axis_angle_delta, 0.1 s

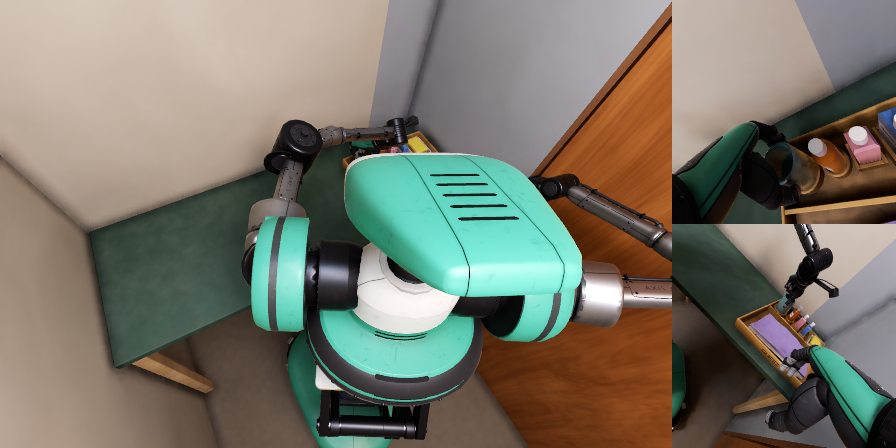R 347 -292 166, -1 0 -100, 74 67 0, 60, tips 15 9 125, 24 85 126, 6 84 126, -10 40 66, -22 39 59. L 592 22 84, -2 1 -100, -72 -70 0, 56, tips 15 -12 124, 24 -83 125, 5 -83 125, -10 -43 56, -22 -42 51. Base. Camera -205 132 940, 53 -2 -85, 3 -100 4

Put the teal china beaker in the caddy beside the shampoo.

right position: 0.0 0.0 0.0; gripper: 6.0; thumb: 0.0 0.0 0.0; index: 0.0 0.0 0.0; middle: 0.0 0.0 0.0; ring: 0.0 0.0 0.0; little: 0.1 0.0 0.0
left position: 0.0 0.0 -0.1; gripper: 5.9; thumb: 0.0 0.2 0.0; index: 0.0 -0.3 0.0; middle: 0.0 -0.4 0.0; ring: 0.0 0.1 0.0; little: 0.0 0.0 0.0
